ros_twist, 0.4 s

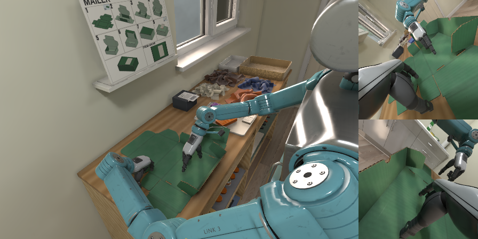R 469 -17 14, 1 1 -100, 19 98 1, 66, tips 16 -10 124, 15 99 126, 6 44 72. L 563 172 52, 7 -9 -99, -14 99 -10, 49, tips 15 -3 125, 15 -90 125, 6 -44 74. Base. Camera 130 499 686, 49 -65 -58, -82 -57 -6

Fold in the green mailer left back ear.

right_twist: {linear: {x: -0.001, y: 0.001, z: 0.003}, angular: {x: 0.00, y: 0.00, z: 0.00}}
right_gripper: {position: 0.063}
right_thumb: {thumb_x: 0.000, thumb_y: 0.000, thumb_z: 0.000}
right_index: {index_x: 0.000, index_y: 0.000, index_z: 0.000}
right_middle: {middle_x: 0.000, middle_y: 0.000, middle_z: 0.000}
left_twist: {linear: {x: 0.004, y: 0.001, z: -0.075}, angular: {x: 0.00, y: 0.00, z: 0.00}}
left_gripper: {position: 0.029}
left_thumb: {thumb_x: 0.003, thumb_y: -0.032, thumb_z: -0.046}
left_index: {index_x: 0.003, index_y: 0.027, index_z: -0.037}
left_middle: {middle_x: 0.000, middle_y: 0.000, middle_z: 0.000}
cmd_vel: {linear: {x: 0.000, y: 0.000}, angular: {z: 0.000}}
